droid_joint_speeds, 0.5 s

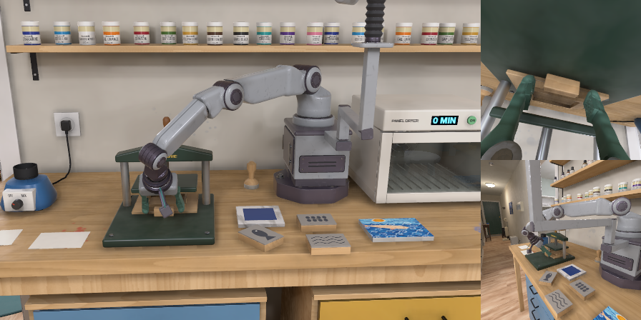R joints -40 88 35 -28 85 -41, 431 230 53, -1 -62 -78, 100 1 -1, 74. Camera 302 1317 491, -6 -96 -28, -100 6 0

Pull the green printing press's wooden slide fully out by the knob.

[0.00, 0.02, -0.03, 0.01, 0.01, 0.01, 0.62]
